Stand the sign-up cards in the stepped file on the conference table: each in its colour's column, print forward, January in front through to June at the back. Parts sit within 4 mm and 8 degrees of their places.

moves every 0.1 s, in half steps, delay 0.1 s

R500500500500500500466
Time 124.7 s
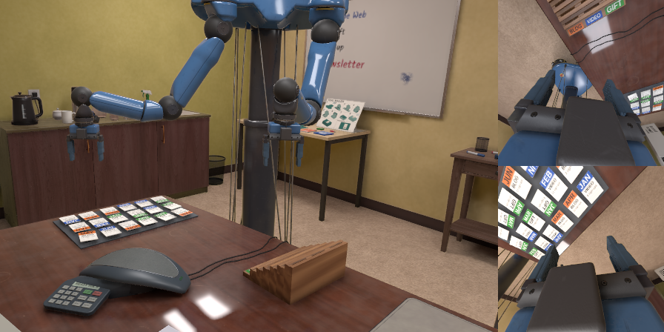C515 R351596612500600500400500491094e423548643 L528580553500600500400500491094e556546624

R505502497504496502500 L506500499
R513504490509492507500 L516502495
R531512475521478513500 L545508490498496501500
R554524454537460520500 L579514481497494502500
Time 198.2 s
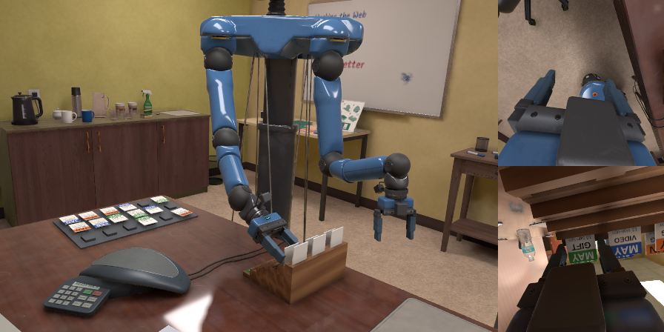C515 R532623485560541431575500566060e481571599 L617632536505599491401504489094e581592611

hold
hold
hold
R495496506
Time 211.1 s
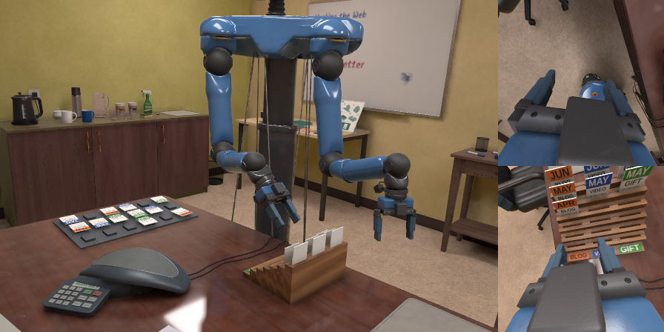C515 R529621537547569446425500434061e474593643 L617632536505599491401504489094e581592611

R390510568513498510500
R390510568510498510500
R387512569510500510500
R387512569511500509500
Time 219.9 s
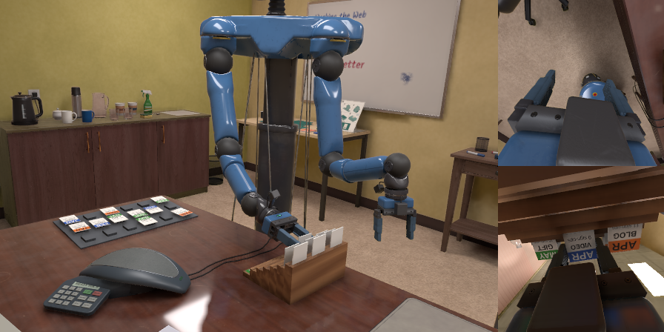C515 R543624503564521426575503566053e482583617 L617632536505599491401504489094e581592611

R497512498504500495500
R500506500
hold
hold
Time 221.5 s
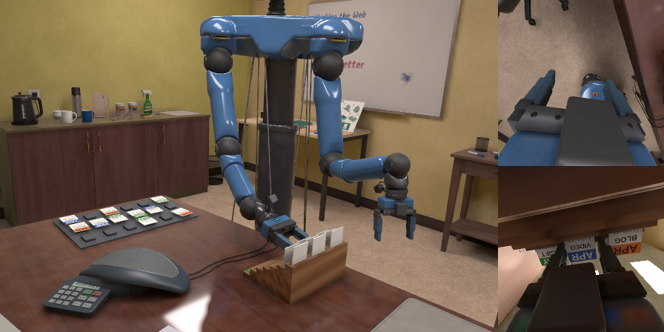C515 R543626503564521426575500566061e483582616 L617632536505599491401504489094e581592611

hold
hold
hold
R495496506
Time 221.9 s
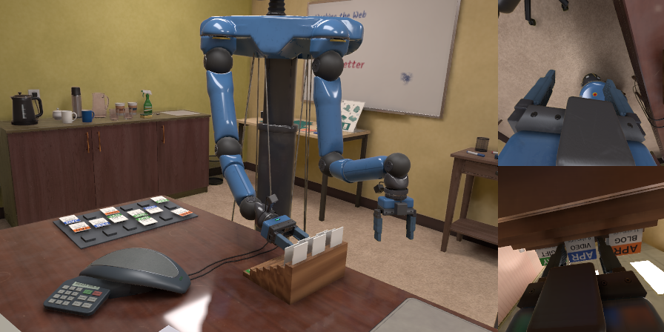C515 R543626503564521426575500566061e483582616 L617632536505599491401504489094e581592611

R486490514
R462482531503500502500
R440478550505500504500
R418484562509500507500
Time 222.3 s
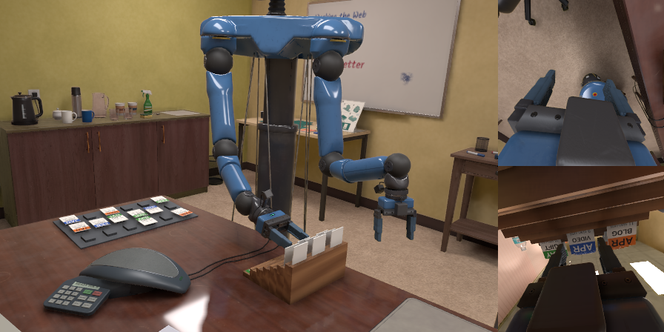C515 R535623509564524427575500566061e477588627 L617632536505599491401504490094e581592611

R403494571514500511500
R393502574516500515500
R390508574514500514500
R392510572514500511500
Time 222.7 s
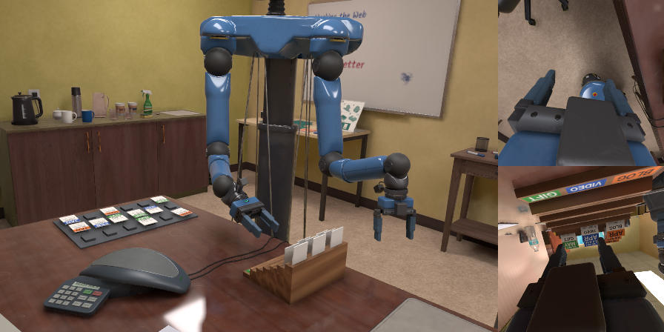C515 R512623526560538430576500565061e470593646 L617632536505599491401504489094e581592611

R392510572514500511500
R392512572513500510500
R392514572511500509500
R392514572510498510500
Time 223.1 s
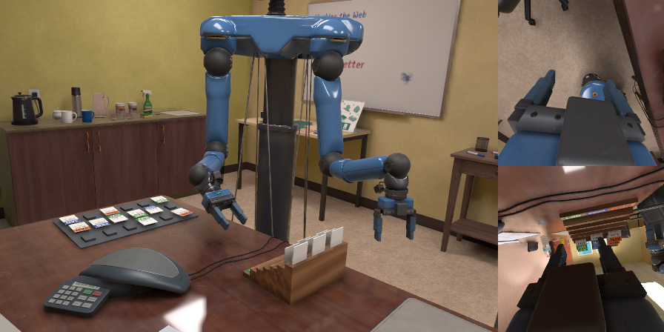C515 R488625542557549434576500565061e469594659 L617632536505599491401504489094e581592611

R391512570511498511500
R391514570513500510500
R390514571511500509500
R390514571511498509500
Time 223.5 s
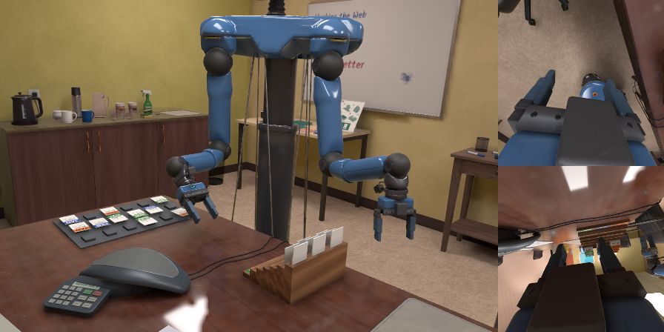C515 R467628556553558438576500565061e471594663 L617632536505599491401504489094e581592611

R390514571511498511500
R390516571511500511500
R390516571511500511500
R387516572514498511500
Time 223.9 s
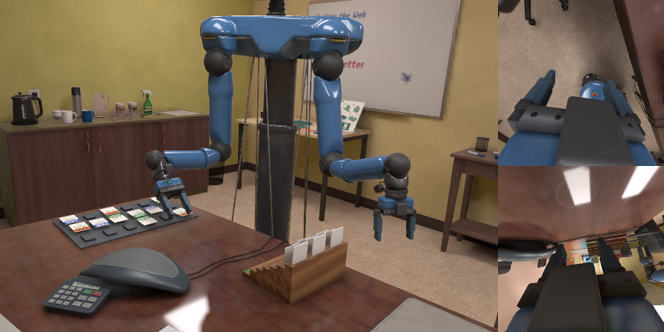C515 R443631572548567443576500565061e472594661 L617632536505599491401504489094e581592611

R387518572516498512500
R391520570514500514500
R397522566514500514500
R418526552510498510500
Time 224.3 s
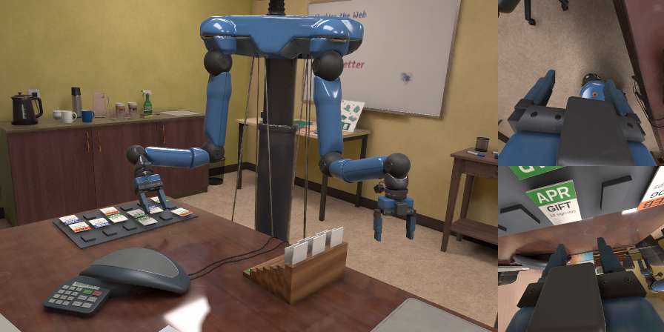C515 R416636590541578452576500565061e463594655 L617632536505599491401504489094e581592611

R444528535506498505500
R469524519
R488516506
R498508499
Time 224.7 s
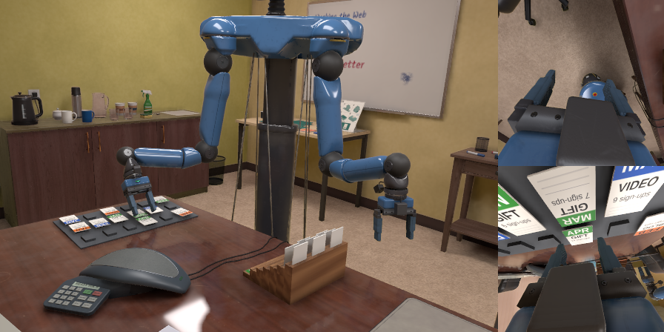C515 R408641595540580455576499565061e458593653 L617632536505599491401504489094e581592611

hold
hold
R500500500
hold
R500504500
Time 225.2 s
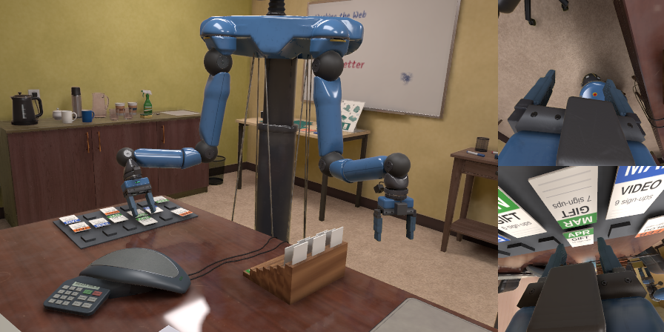C515 R408642595539580455576500565061e458593653 L617632536505599491401504489094e581592611

R501510498
R501518498
R501524498499500502488
R500520500
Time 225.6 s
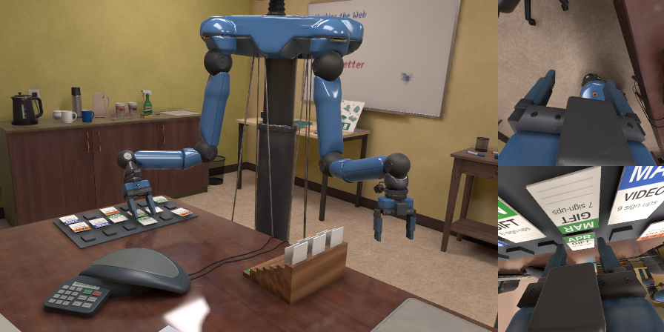C515 R408645594539580454576500565061e458593653 L617632536505599491401504489094e581592611

R502510501500500500500
R500504500
hold
hold
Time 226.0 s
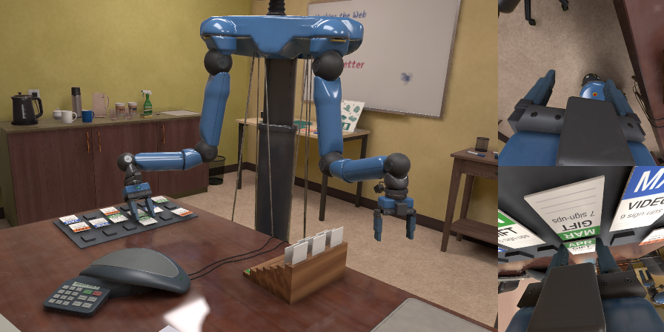C515 R408647594539580454576500565053e458593653 L617632536505599491401504489094e581592611

R500502500500500500495
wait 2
R500492500
R505478497499496502500
R527462475492480514500
R552452454480462528500
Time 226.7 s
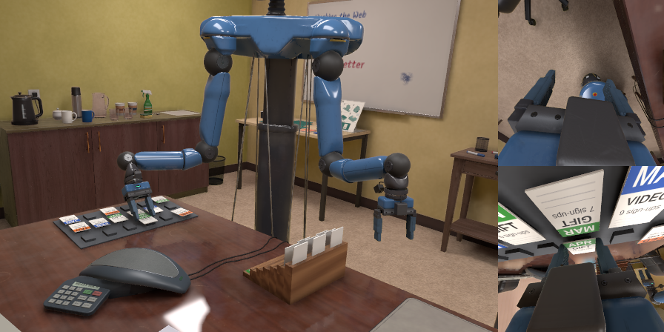C515 R409644594539580454575501566053e459593654 L617632536505599491401504489094e581592611

R572456437471446540500
R584464426463434547500
R590468421462432549500
R595470419461432546500
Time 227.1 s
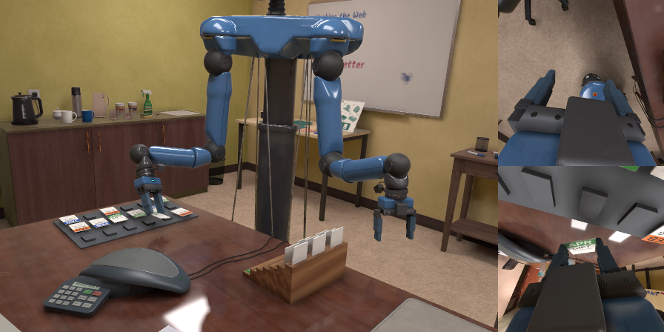C515 R426634579533581452532538587053e469594658 L617632536505599491401504489094e581592611

R597472416462434544500
R598472415464438543500
R597472416465440538500
R598472414465442538500
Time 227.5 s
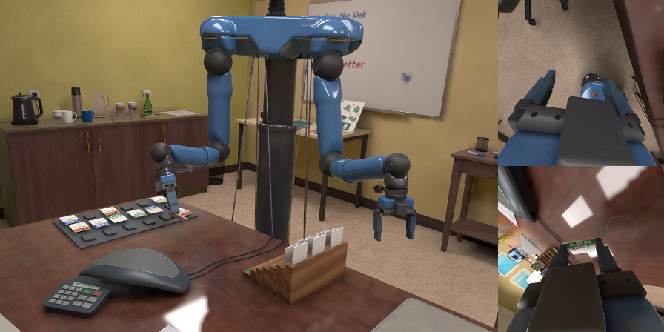C515 R448628560531578446473562574053e470594660 L617632536505599491401504489094e581592611

R598474414466444537500
R598474414466444537500
R598474414464446535500
R599474413466448534500
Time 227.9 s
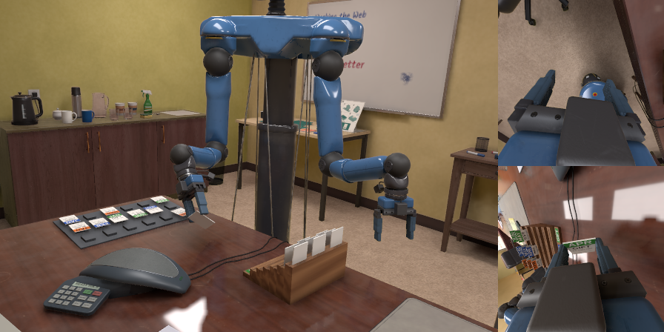C515 R467623544534573441434563541053e468594655 L617632536505599491401504489094e581592611

R601476414467450535500
R601476414466450537500
R601476414463450537500
R598478414463450537500
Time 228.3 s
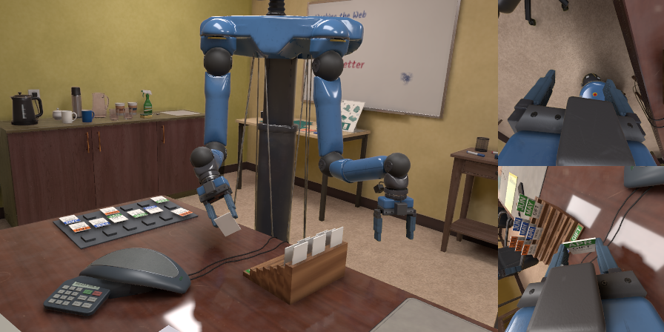C515 R492617523539566436410543489053e469592637 L617632536505599491401504489094e581592611

R598480414463448540500
R599482413462448541500
R597490416465452538500
R588496424471458533500
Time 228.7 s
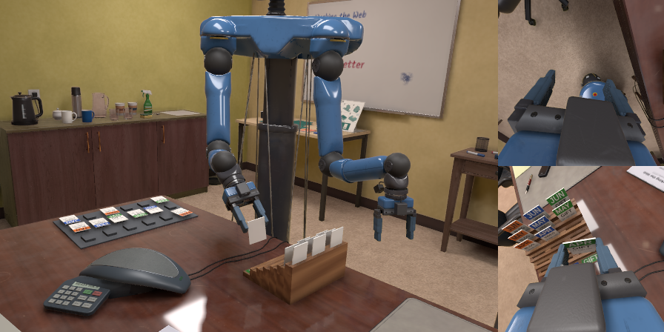C515 R514613504546561435416507447053e476585618 L617632536505599491401504489094e581592611

R567508438483474522500
R546518455494490508500
R521518476499498502500
R503512492
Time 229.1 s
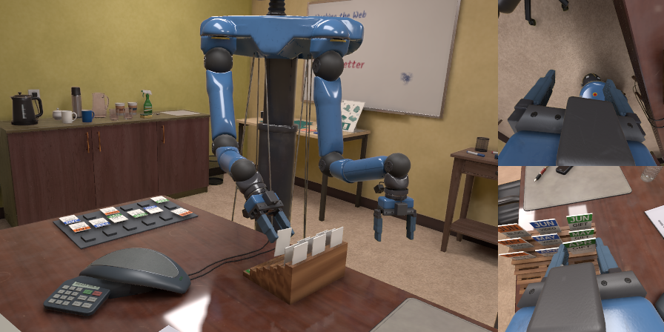C515 R528616492549560436426490434053e481577607 L617632536505599491401504489094e581592611

R498506499
hold
R498500499
hold
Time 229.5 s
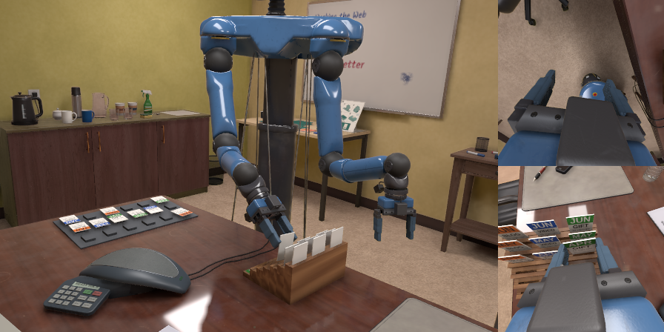C515 R528617492548560436426490434053e481577607 L617632536505599491401504489094e581592611

hold
hold
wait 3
R500510500
R499518502
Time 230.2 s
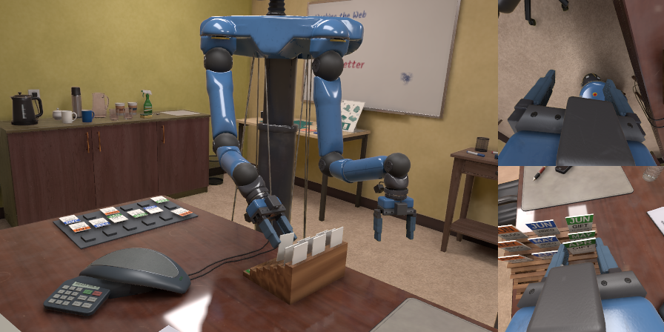C515 R528617492548560436426490434053e481577607 L617632536505599491401504489094e581592611

R499518502
R502516501501500498500
R500516500505500494500
R497518498510500490500
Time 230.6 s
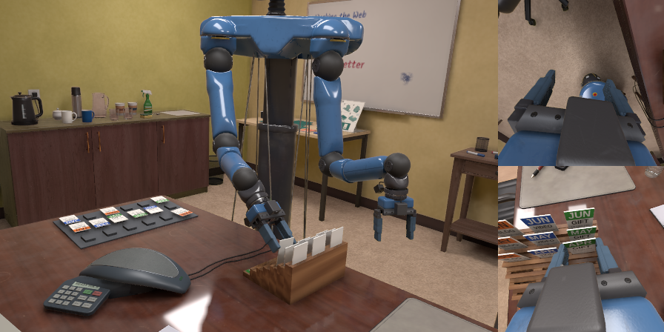C515 R528622492549560437426491434053e481577606 L617632536505599491401504489094e581592611

R495518496509500492500
R497516498506500492500
R497510500
R497506500
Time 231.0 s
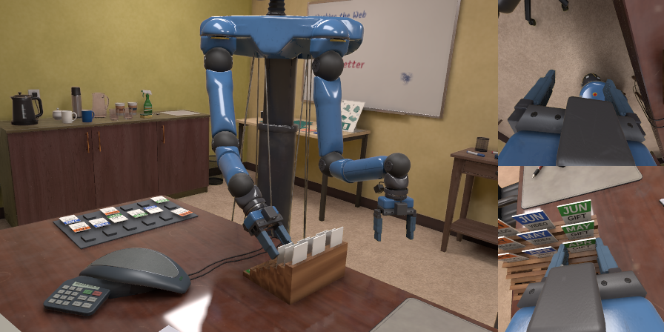C515 R527625491553560440425499434053e480575603 L617632536505599491401504489094e581592611

hold
hold
hold
hold
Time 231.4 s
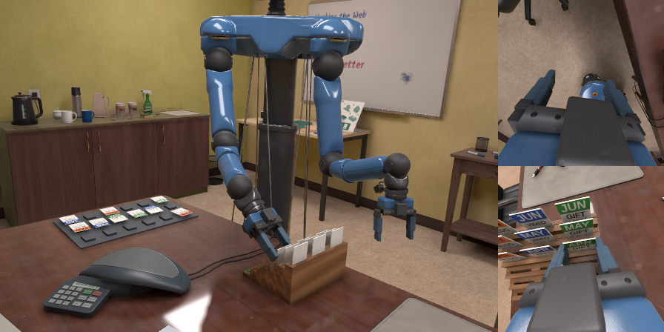C515 R527626491553560440425500434053e480574603 L617632536505599491401504489094e581592611

R500500500500500500510
R500500500500500500508
hold
hold
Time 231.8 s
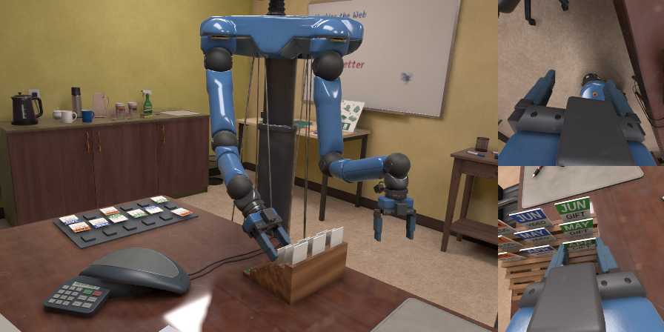C515 R527626491553560440425500434063e480574603 L617632536505599491401504489094e581592611

hold
hold
hold
hold
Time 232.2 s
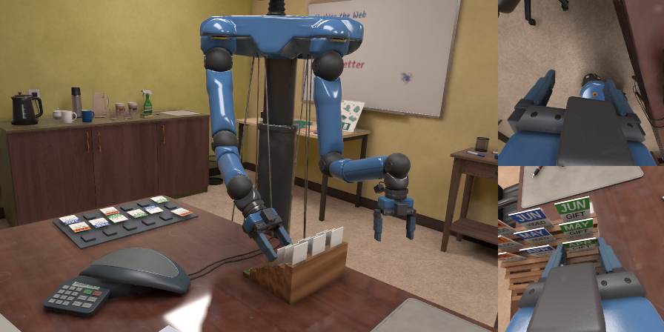C515 R527626491553560440425500434061e480574603 L617632536505599491401504489094e581592611

hold
R494494508
R482488519502500501500
R456484542506500505500
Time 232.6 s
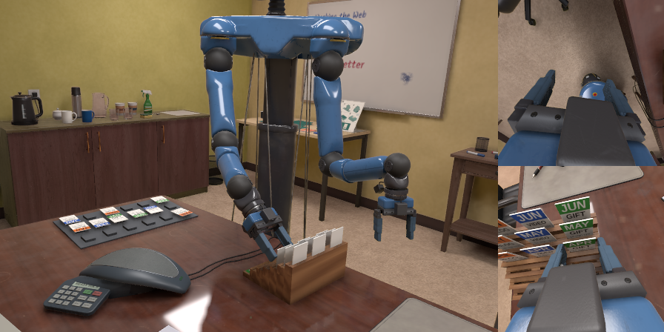C515 R527626491553560440425500434061e480575604 L617632536505599491401504489094e581592611

R430482562513500510500
R410490575524500519500
R398500580530500526500
R391508582532500528500
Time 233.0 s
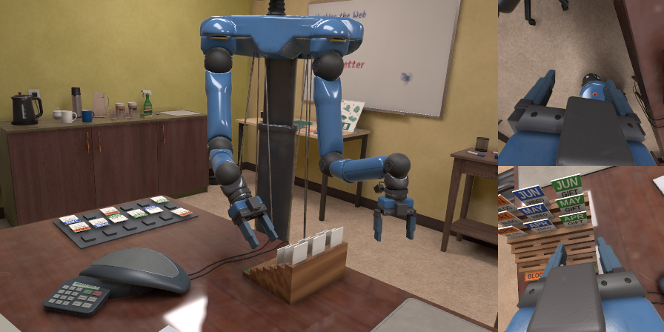C515 R513623504547570447425500434061e475583614 L617632536505599491401504489094e581592611

R393512581531500525500
R393512581528502522500
R391512582525502523500
R391512582524500521500
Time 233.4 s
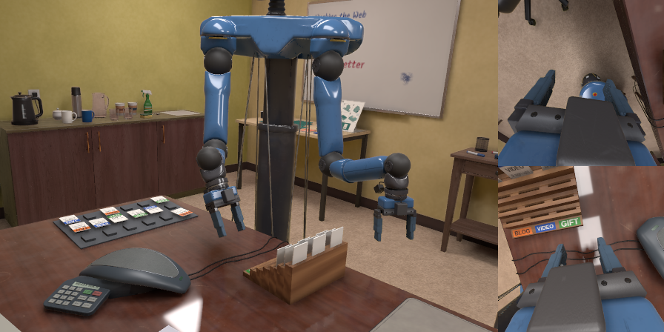C515 R486625524530589466424501435061e468587624 L617632536505599491401504489094e581592611

R393512581525500520500
R393512581524500519500
R393512581524500519500
R393512581522500517500
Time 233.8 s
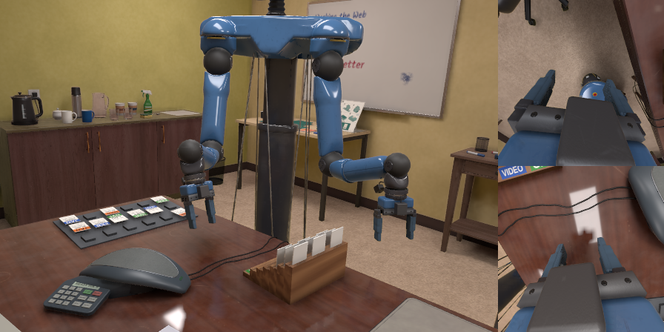C515 R462627542516597482424501435061e464589630 L617632536505599491401504489094e581592611

R393512581522500517500
R391512580521500519500
R393512581521500519500
R391512582524500519500
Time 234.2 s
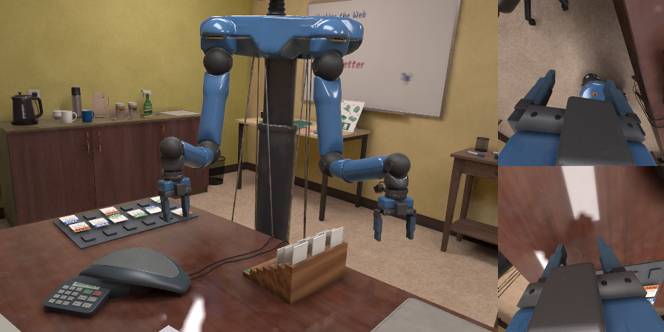C515 R441629558505600495423501436061e461591634 L617632536505599491401504489094e581592611

R391512580524500519500
R391512580522500520500
R390512581524500521500
R391512582525500523500
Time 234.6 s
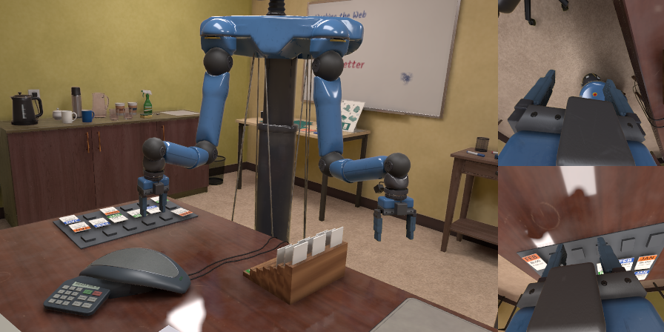C515 R415632578490599513423501436061e458591639 L617632536505599491401504489094e581592611

R390510581525500523500
R390510581529500525500
R391510580530500526500
R395512578530500524500
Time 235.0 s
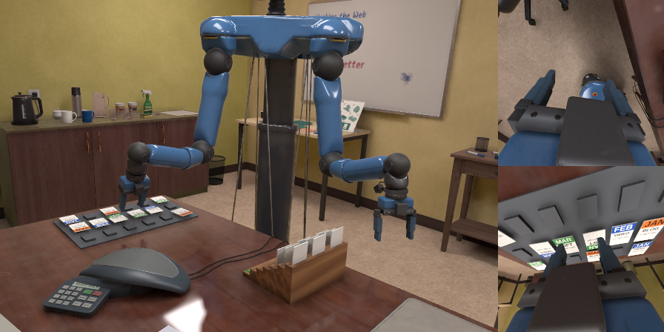C515 R391635596473591533422500437061e454591639 L617632536505599491401504489094e581592611

R403514571527500521500
R427520554516500515500
R451526536507498508500
R474522517503498502500
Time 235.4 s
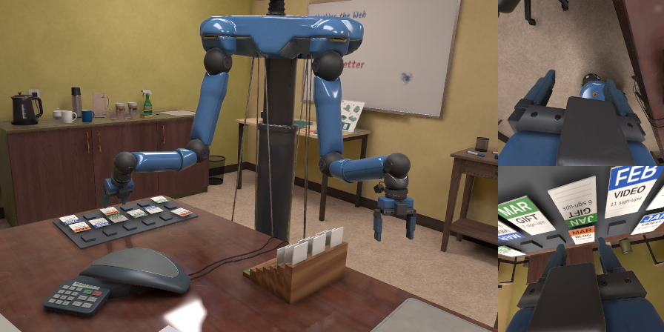C515 R373639609463581546422500438061e450590639 L617632536505599491401504489094e581592611

R491514505
hold
R501502498
hold
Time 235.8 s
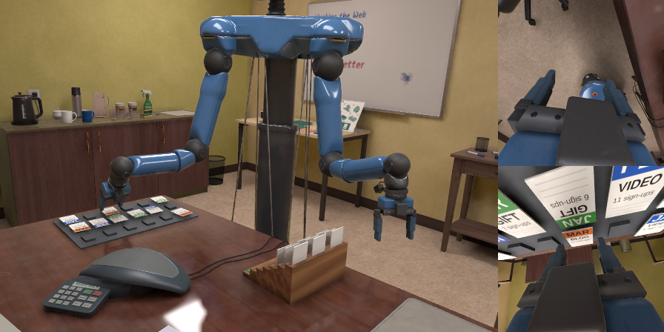C515 R370641611462580547422500437061e450590639 L617632536505599491401504489094e581592611

hold
R500506500
R502512501
R502520501
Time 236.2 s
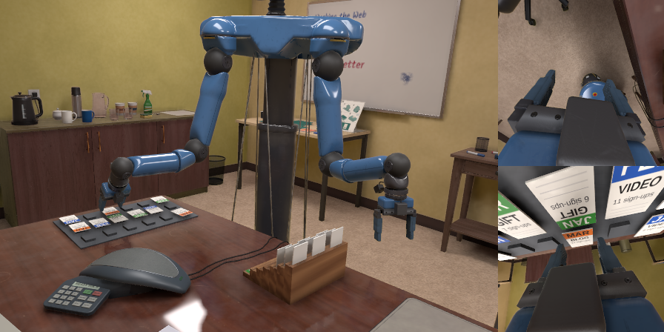C515 R370642611462580547422500437061e450590639 L617632536505599491401504489094e581592611

R500524500500500500488
R500518500
R500508500
R500504500
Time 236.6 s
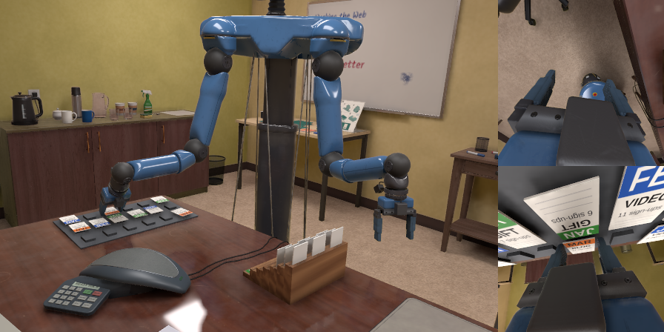C515 R371646611462580547422500437061e449590639 L617632536505599491401504489094e581592611

hold
hold
hold
R500498500500500500495
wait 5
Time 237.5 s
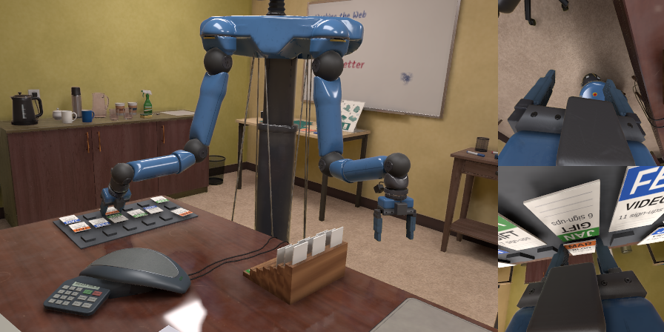C515 R371647611462580547422500437053e449590639 L617632536505599491401504489094e581592611

R502500501
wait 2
R500500500
hold
R500498500
R500488500
R507476498498500499500
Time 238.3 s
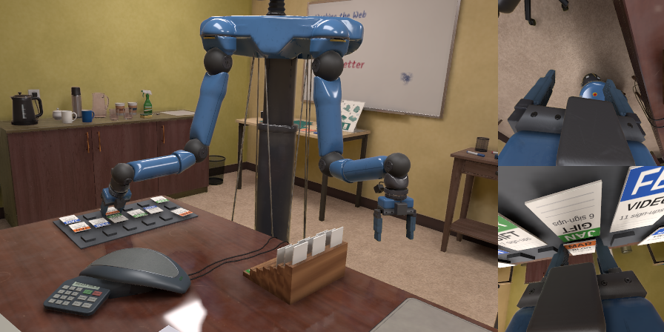C515 R371647611462580547422500437053e450590639 L617632536505599491401504489094e581592611

R536466483492498494500
R570460466484498488500
R597466454475498480500
R612476446467498474500
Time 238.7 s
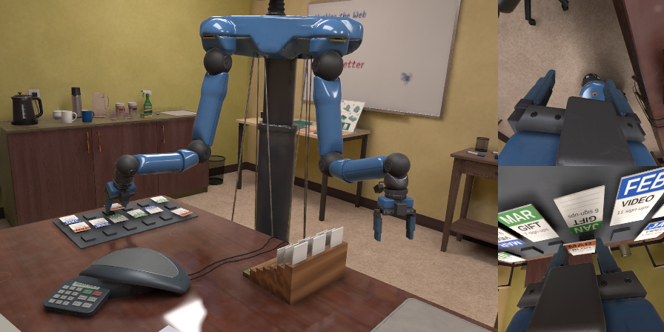C515 R381639606467586539423499436053e456592643 L617632536505599491401504489094e581592611

R619480443467498474500
R620482442470498476500
R620484442473498479500
R619484443475498480500
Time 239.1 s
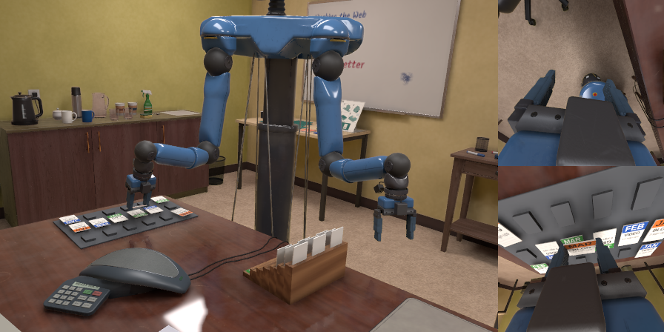C515 R404635595481596519424497435053e461593647 L617632536505599491401504489094e581592611

R619484443478498480500
R619484443478498480500
R619484443478498483500
R619482443478498483500
